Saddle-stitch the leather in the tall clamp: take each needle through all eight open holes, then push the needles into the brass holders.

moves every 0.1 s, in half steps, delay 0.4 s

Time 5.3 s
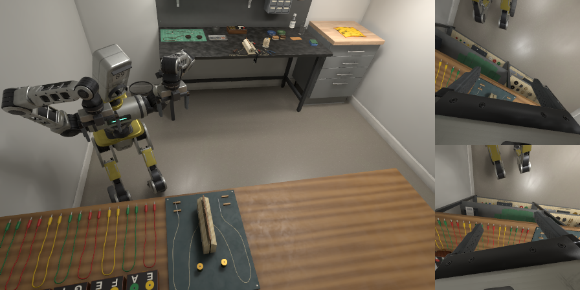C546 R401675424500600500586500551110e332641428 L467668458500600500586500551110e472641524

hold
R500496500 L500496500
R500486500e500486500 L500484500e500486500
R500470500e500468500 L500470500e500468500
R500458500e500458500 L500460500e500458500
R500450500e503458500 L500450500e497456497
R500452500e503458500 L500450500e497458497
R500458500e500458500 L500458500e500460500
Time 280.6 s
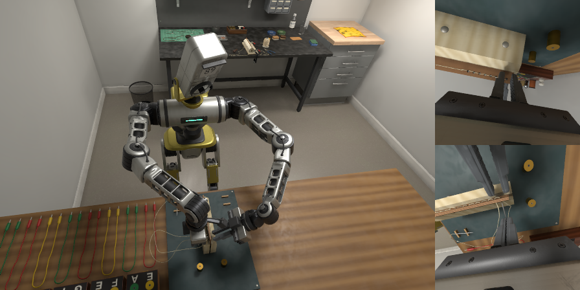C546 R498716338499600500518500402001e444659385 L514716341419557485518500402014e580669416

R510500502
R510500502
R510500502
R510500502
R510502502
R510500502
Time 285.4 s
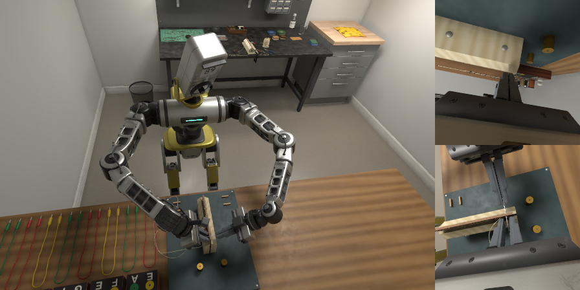C546 R507716340558581511518500402011e423673383 L518716342419557485518500402001e582669417

R504498502510500452500 L510500502
R506498500510500455500 L510500502
R506496500508498459500 L507500502
R503498500505500468500 L507500502
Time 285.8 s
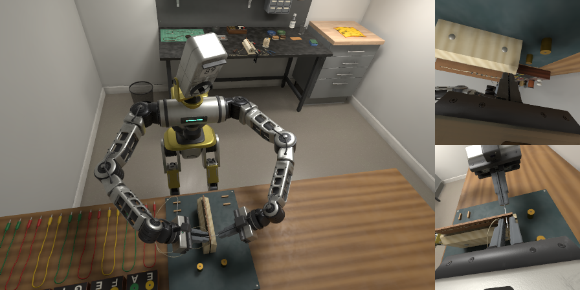C546 R508715340584552515518500402011e414687386 L520716342419557485518500402001e583669418

R501498501503500480500 L507500502
R500500500503500489500
hold
R501500501 L500500500
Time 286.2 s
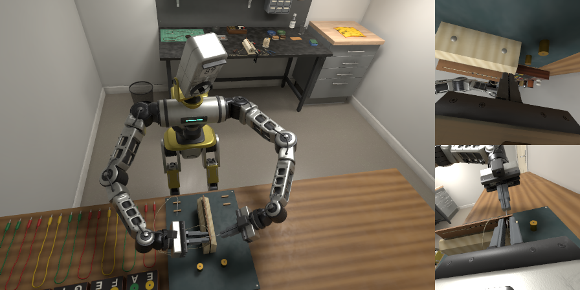C546 R509715340596519518518500402011e415700389 L522716342419557485518500402001e584669419

R501500501500500500500
R500500500
hold
R500500500500500500489
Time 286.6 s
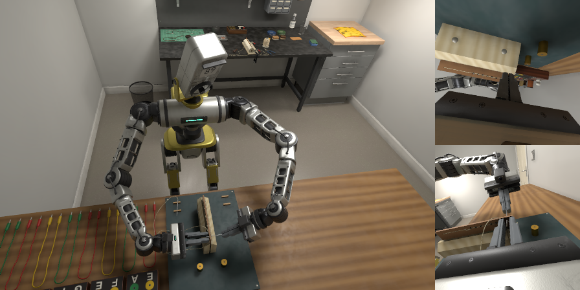C546 R509715340598509518518500402011e417704391 L522716342419557485518500402001e584669419

hold
hold
hold
hold
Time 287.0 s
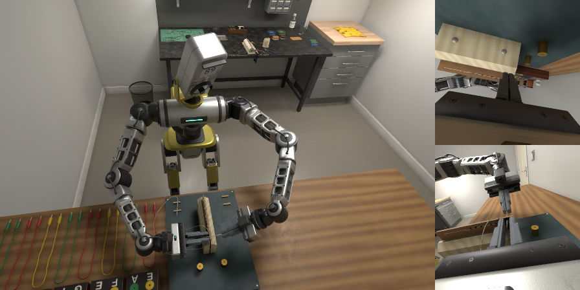C546 R509715340598508518518500402011e417704391 L522716342419557485518500402001e584669419

L500500500500500500510
hold
hold
hold
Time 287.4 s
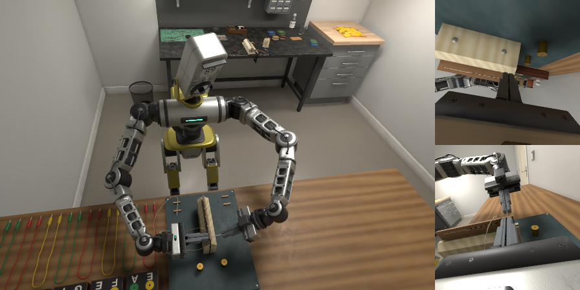C546 R509715340598508518518500402001e417704391 L523716342419557485518500402001e584669419

hold
L500500500500500497500
L500500500500500492500
L497500500499500482500
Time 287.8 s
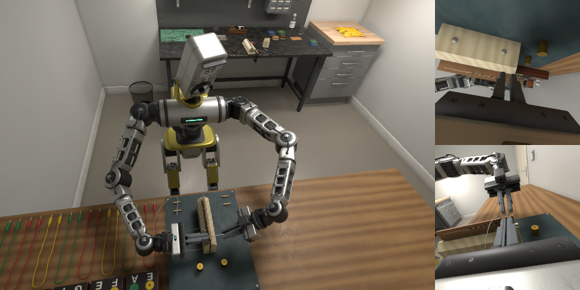C546 R509715340598508518518500402001e417704391 L522716342419557485518500402010e584669419

L497500500500500470500
L496500498501500460500
L496500498501498452500e454428486
L496500498500496448500
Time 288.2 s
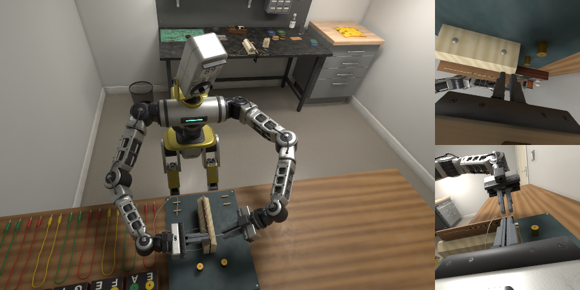C546 R509715340598508518518500402001e417704391 L523716342421560485518500402010e584668419

L496498498502496446500
L496500498502496446500e433454487
L496498498500494445500e434472485
Re496494498 L496498498500492445500e431482485
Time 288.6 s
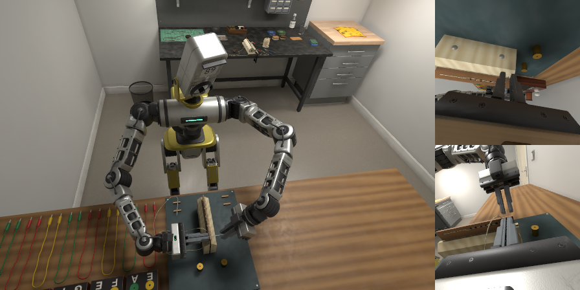C546 R509715340598508518518500402001e417704391 L522716342441580485518495402010e578656417

L494498497500492448500e426492482
L493500498500492448500e420502482
L493500498500490448500e414514482
L493500498500488448500e411526485
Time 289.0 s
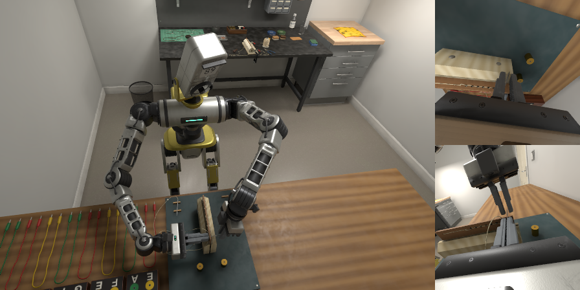C546 R509715340598508518518500402001e417704391 L521716342479596484518488402010e563646414

L492500500500488448500e409542484
L492500500500490453500e418550489
L492500500500492462500
L496500501501494472500e446548496
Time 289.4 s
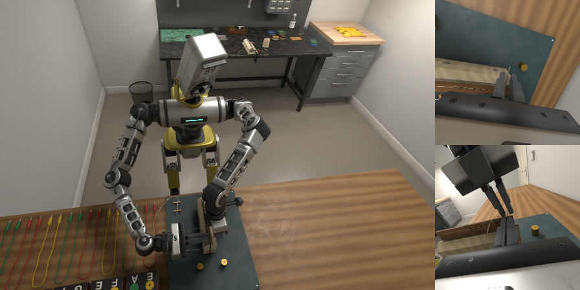C546 R509715340598508518518500402001e417703390 L520715341520597484518480404010e546646410

L497500500499496482500
L500500500500496492500
L500500500500498497500
hold
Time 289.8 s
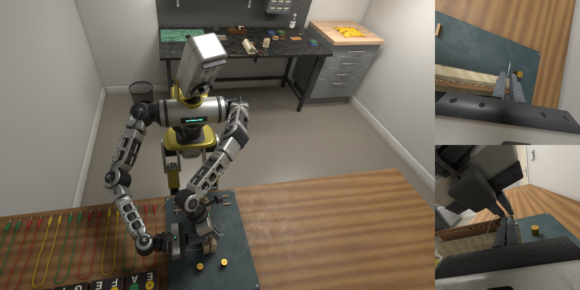C546 R509715340598508518518500402001e416703390 L518715341553584487518474405010e528656408

hold
hold
hold
hold
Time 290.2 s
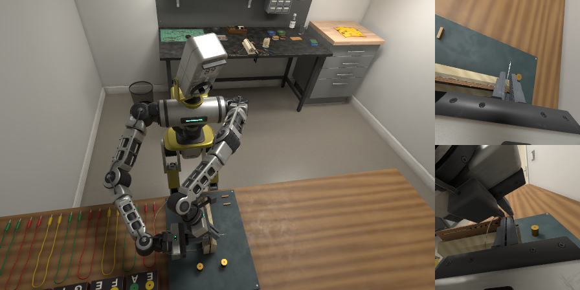C546 R509715340598508518518500402001e416704390 L517715341560579489518473406010e523661408

hold
L500500500500500500489
hold
hold
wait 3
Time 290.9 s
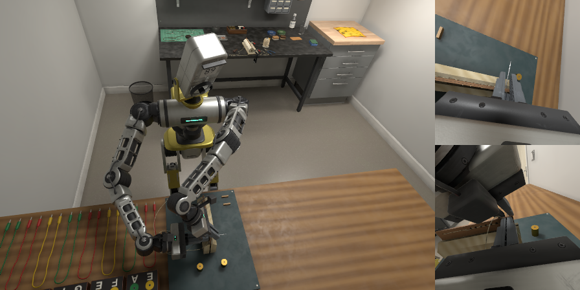C546 R509715340598508518518500402001e416704390 L517715341560579488518472406001e523661408

hold
R500500500500500500529
hold
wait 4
L504500502
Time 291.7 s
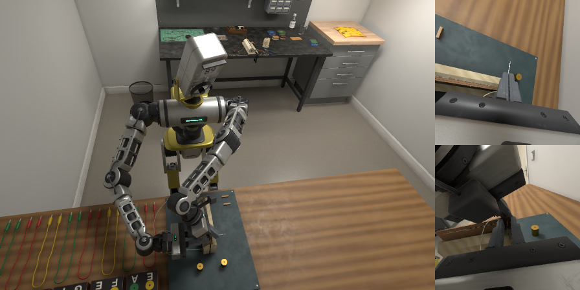C546 R509715340598508518518500402029e416704390 L517715341560579489518473406000e523661408

L517500503e526492495
R497498500 L532498505e545486493
R490494498 L549498509e564478495
R480488497 L565500513e575468501
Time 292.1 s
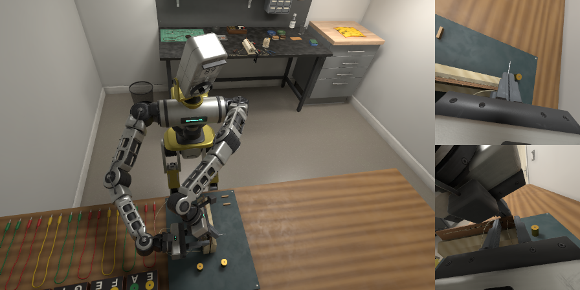C546 R509715340598508518518500402030e416704390 L517715341560579489518473406000e523661408

R470482498501500504500 L581502522501502504500
R469484502504500510500 L595502531500502508500
R477494511506504519500 L608504539500502511500
R484504521510506529500 L613506545502504514500
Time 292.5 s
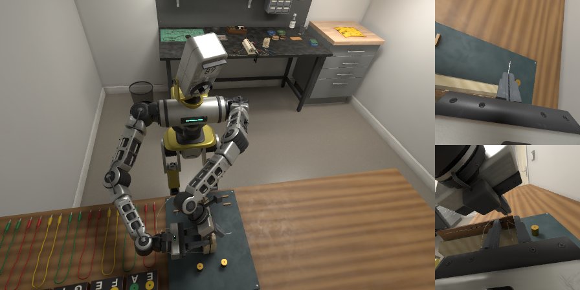C546 R508714340598508518518500402030e416703390 L524715343560579488518472406000e532657407

R484506526513510537500 L615506549501504516500
R482508528514516541500 L616506550501504516500
R481508529516520543500 L615506549501504516500e615502573
R479508530517522542500 L615506549501504516500e609520578
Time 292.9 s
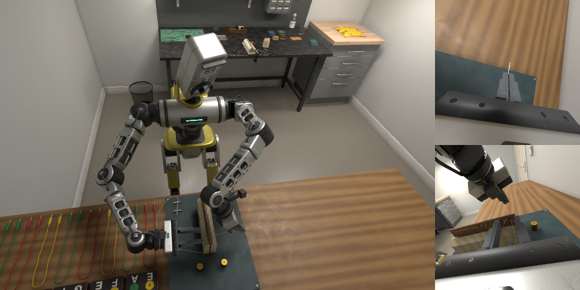C546 R502711340597516517517504402030e409700391 L545715349556582487518473405000e556648410

R479508528513528540500 L616506547501504516500
R479506528512532539500 L616506547501502516500
R478504529512534536500 L616506547501502516500e575540589
R477506528510538534500 L616506547501502513500
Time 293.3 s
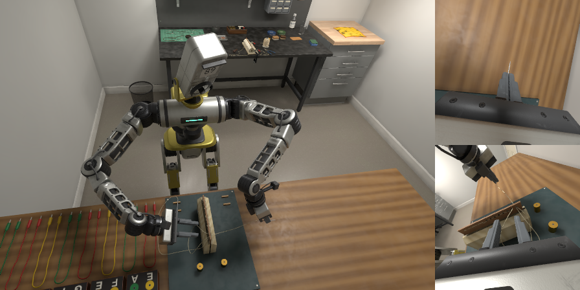C546 R498713346590543510502518402030e398689392 L570717359545588486518476405000e583646424

R477506528507542534500 L617506549501502513500
R475504526505546531500 L616504547501504516500
R477502525502548526500e510438505 L613504547501504516500
R477502525501550524500e517446501 L613506547500502514500
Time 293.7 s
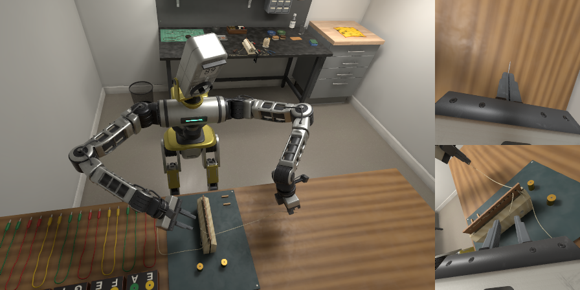C546 R494714353575566496474524407030e392674394 L596718370534593485518478404000e603652444

R475500526498552524500 L612504546500502514500
R475500526495554521500 L603504543501504513500
R475500526491556517500 L584502534500502508500
R474498525488556514500 L563502526501502504500
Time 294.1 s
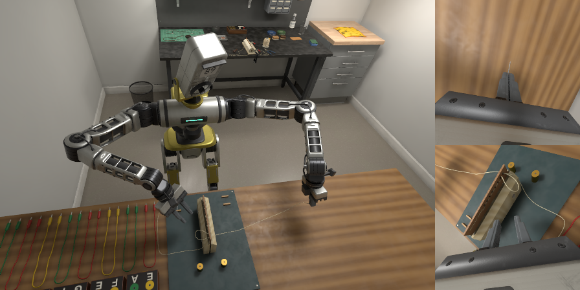C546 R489715359553582477440517422030e392660395 L621719380522596485518481403000e611660461

R475496526487556512500e556468486 L543500517
R478500526487552509500e561472486 L527500511500500500500
R482512525487542507500 L513500505
R485528525490530504500 L504500502
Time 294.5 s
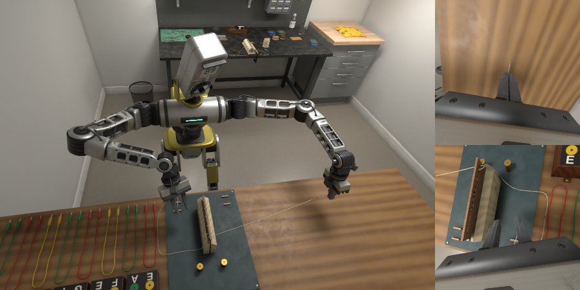C546 R483715365526587457412502452030e399652394 L644720390512598484518482403000e613664466

R488544525496516501500
R492550524
R497542517500502500500
R500528511
